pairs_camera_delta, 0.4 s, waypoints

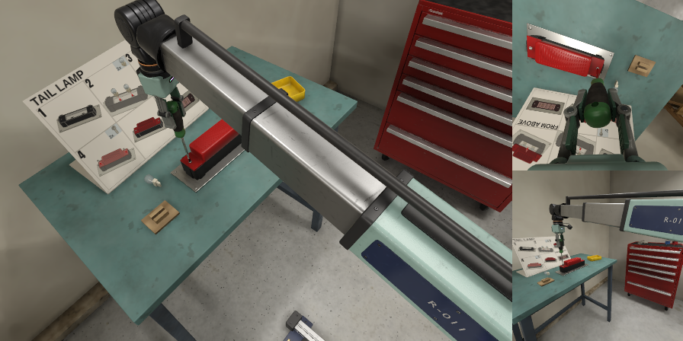R -191 -127 778, 7 62 78, -37 74 -56, 32. Base. Camera 733, -7 -62 -78

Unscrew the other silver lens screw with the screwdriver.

position x=+0 y=+1 z=+3 rotation rx=-4.1 ry=-37.1 rz=-46.5 grip=-14 | base forward=+0 left=+0 turn_left=+0.0
